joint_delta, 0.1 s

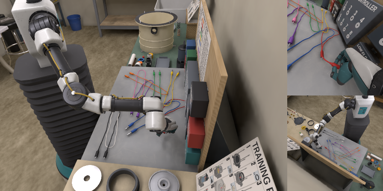R joints 11 56 64 89 -67 -52, 401 -556 823, -7 13 -99, 91 43 0, 2, tips 18 34 106, 18 56 109, 6 45 62, -10 43 55, -22 42 51. Torso joints 379. Base. Camera 123 -1119 1583, 25 73 -64, 93 -36 -5

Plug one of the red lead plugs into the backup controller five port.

R589462383467410351498t501508495i503486491m500500500r500500500l500500500
